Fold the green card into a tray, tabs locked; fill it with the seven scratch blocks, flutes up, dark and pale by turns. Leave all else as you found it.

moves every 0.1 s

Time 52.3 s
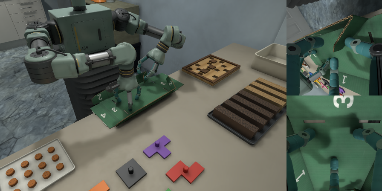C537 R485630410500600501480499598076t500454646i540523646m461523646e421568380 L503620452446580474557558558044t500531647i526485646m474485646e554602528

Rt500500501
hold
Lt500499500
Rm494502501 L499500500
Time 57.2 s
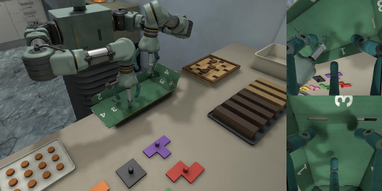C537 R485626410500600500480500598076t500454647i541525648m461522647e421565380 L505600432488599489574517565067t500542647i536479647m464479646e551571488

Ri499497499
R498495499500501500500t500505499i497497499m504498499 L500501501500502500500
R492476493500504500500t500512500i490494500m510494500 L504513504500514497500
R488456485502510498500t500512500i489494500m510494500 L510526507500528494500
R491450472507523492500t500511500i489494500m510494500 L514537509500539492500
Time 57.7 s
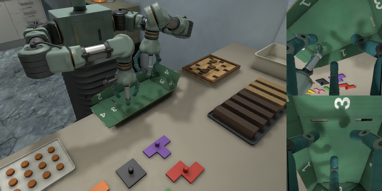C537 R484622409500600500482500598063t500461647i535520647m466520646e419561379 L506602432488599490579516559067t500542647i536479647m464479646e552572490

R499460461514536486500t500504499i495497498m505497499 L515539510501543492500
R507477452522545482500t500514496i483490494m517490494 L515540509501543492500
R512489449527548481500t500503499i496497499m504498499 L516539509502543492500
R515496448532548483500t500512497i485491495m514492495 L516539509502543493500
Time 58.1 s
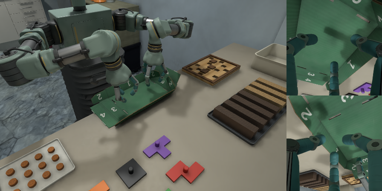C537 R485609393524596517530476593031t500475644i520512644m480511643e403567373 L512618436495600496600505505067t500542647i536479647m464479646e554574495

R515502452533544485500t500495502i506503503m494504503 L515538510503541494500
R510521465527533490500 L510533507502529496500
R503540483518520494500 L505526504
R489537506509509497500 L501515502
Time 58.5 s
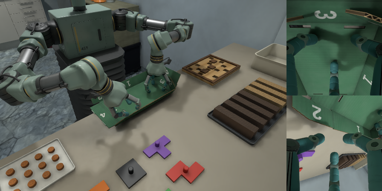C537 R490615380547582532558444559041t500471646i524514646m476514646e395584372 L517630438500600500595500467068t500541647i536478646m463479646e555576498

R479519524503504498500
R479501537i501501500
R489496543 L500509501
R505494543 Li500501502m501500501
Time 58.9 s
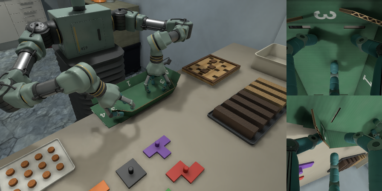C537 R484619390550580532559441555044t500470646i526515647m475515646e387591373 L517630438500600499594500467068t500542646i536479645m463479646e555576498

R518496538
R528499528
R531503519 Lm501500502
R525504509 Lt500501500i500501502
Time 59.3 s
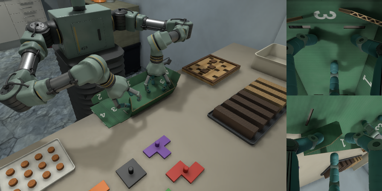C537 R491619401550581532560441555044t500470646i526515647m475515646e396592374 L517630438500600500594500467068t500542646i536479646m463479646e555576497

R515499504
R502479501
R489459504501499501500
R467460515503498503500 Lm500499501
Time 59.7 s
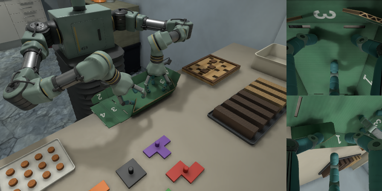C537 R494614402550581533560441555044t500470646i526515647m475515646e399589374 L517630438499600500594501467068t500542646i537479646m464479647e555576497

R446477527506497505500e469497494 Lt500500501
R431495536508497507500
R427501538509496508500
R426503539509496508500 Li500502502
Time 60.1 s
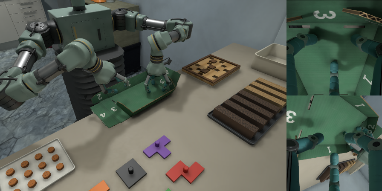C537 R473608413543581540562441552044t500470646i526515647m475515646e386589372 L517630438500600500594500467068t500542647i537479646m464479647e555576497

R430506538509496508500
R444523529508496507500
R465539517506497505500
R493536496
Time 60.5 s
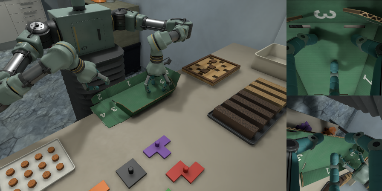C537 R452615424535580549564441549044t500470646i526515647m475515646e371595374 L517630438500600500594500467068t500542647i537479647m464480647e555576497

R516519480
R534501476 Lt500500499m499498501
R542495484
R543494501 Li499501501
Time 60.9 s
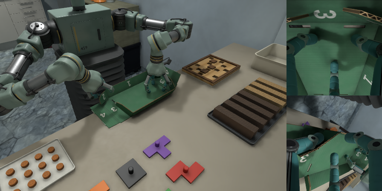C537 R460619417534579551564441549044t500470646i526515647m475515646e376597374 L517630438499600500594501467067t500542646i537479647m464480647e555576497

R539495514
R530499525
R521502528 Lm499498501
R511503521
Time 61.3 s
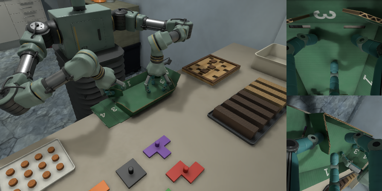C537 R472619423533579551564442549044t500469646i526515647m475515646e390597374 L517630438499600500594501467068t500542646i536479647m464479647e555576497

R505501511
Lm499497501
hold
hold
hold
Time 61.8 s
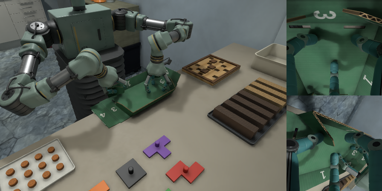C537 R473619426534579551564441549044t500470646i526515647m475515646e392598375 L517630438499600500594501467068t500542646i536479646m464479646e555576497

Rt500501500
R501500500
hold
Rt500501501
R501500501
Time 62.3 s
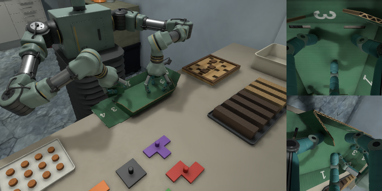C537 R473619426534579551564441549043t500471647i526515647m475515646e392598375 L517630438499600500594501467068t500542646i536479646m464479646e555576497

hold
hold
hold
R500496500t500500499
R498478497t500491499i507504500m493504500
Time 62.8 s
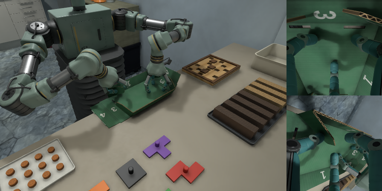C537 R473619426534579551564441549043t500471647i526515647m475515646e392598375 L517630438499600500594501467068t500542646i536479646m464479646e555576497

R493460492498500500500t500484499i510506500m489506500
R477462478494501501500t500484499 Li500502501
R458479466489502501500t500494500 Lt500500501i500502502
R444497456486503502500
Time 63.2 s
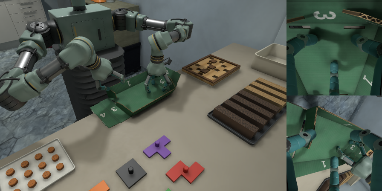C537 R466609419534583545565445552069t500455646i535521647m465521646e386589372 L517630438499600500594501467068t500542646i536478646m463479646e555576497

R441506455485502501500t500503500
R451522462488502502500t500502500 L499510501500500499500
R465538472491501501500 Li500502501m499497501
R482554485495501501500
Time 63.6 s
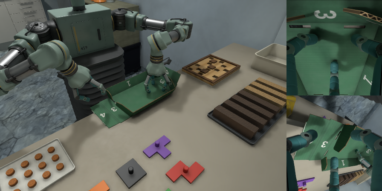C537 R449613406534588532567453557068t500458646i536521647m464521646e364586373 L517630438500600501595501467068t500542647i536479647m464479646e555576497

R496557496497500501500 Lt500499500i500502501
R510541510 L500510502m499496501
R520518518
R520496518
